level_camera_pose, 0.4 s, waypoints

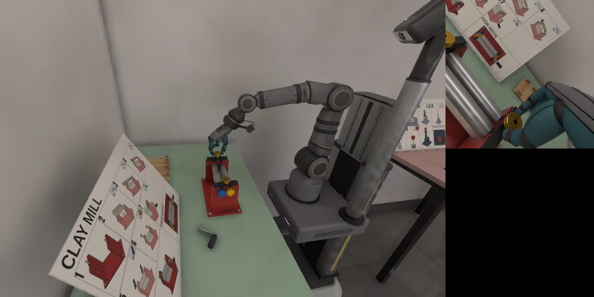R -2 395 682, 0 100 5, -96 2 -29, 12, tips 13 21 104, 13 54 105, 6 37 54. Base. Camera 536, 2 48 88, 100 -5 0
R500599420500600505404502471012t500500500i500500500m500500500 B500500500

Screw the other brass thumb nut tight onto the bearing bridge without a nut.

R500600420502600504401502516000t503526491i504476490m500500501
